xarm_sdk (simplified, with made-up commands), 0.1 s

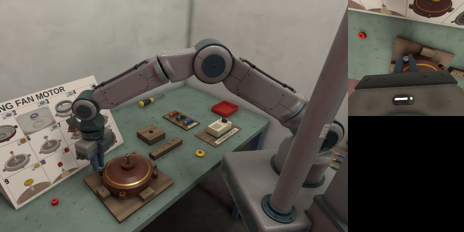R 159 650 69, 0 0 -100, 85 -53 0, 14. Camera -415 516 590, 85 -16 -51, -16 -99 5
arm.set_servo_cartesian([159.2, 649.5, 68.6, -179.9, 0.3, 58.0])
arm.set_gripper_position(106)

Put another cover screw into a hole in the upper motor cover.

arm.set_servo_cartesian([167.2, 636.1, 97.2, -179.8, 0.7, 57.1])
